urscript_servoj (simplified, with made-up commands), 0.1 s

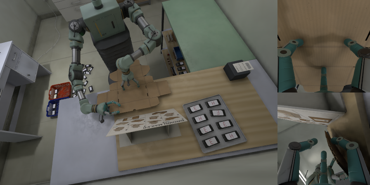R joints 57 29 -48 44 -58 69 -59, 704 -151 917, 41 91 -9, -75 28 -59, 42, tips 0 -28 147, 27 15 147, -24 14 146. L joints 86 13 -93 92 -132 101 -24, 518 -1 867, 12 -2 -99, 30 -95 6, 120, tips 0 68 146, 59 -34 146, -59 -34 147. Torso joints 326. Base. Camera 1062 -12 1785, -44 4 -90, 36 92 -13
right: servoj([0.9894, 0.5010, -0.8452, 0.7753, -1.0148, 1.2051, -1.0293])
right: rq_move(180)
right: set_thumb([0.000, -0.028, 0.147])
right: set_index([0.027, 0.015, 0.147])
right: set_middle([-0.024, 0.014, 0.146])
left: servoj([1.5015, 0.2316, -1.6206, 1.6024, -2.3047, 1.7613, -0.4191])
left: rq_move(39)
left: set_thumb([0.000, 0.068, 0.146])
left: set_index([0.059, -0.034, 0.146])
left: set_middle([-0.059, -0.034, 0.147])
set_torso([0.326])
set_base([0.000, 0.000, 0.0000])

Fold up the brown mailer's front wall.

right: servoj([1.0082, 0.4741, -0.8434, 0.6942, -1.0131, 1.2879, -1.1301])
right: rq_move(183)
right: set_index([0.024, 0.014, 0.147])
right: set_middle([-0.024, 0.014, 0.147])
left: servoj([1.5009, 0.1810, -1.6310, 1.4258, -2.1832, 1.8035, -0.5749])
left: rq_move(40)
left: set_index([0.060, -0.034, 0.146])
left: set_middle([-0.058, -0.034, 0.147])
set_base([0.000, 0.000, 0.0003])
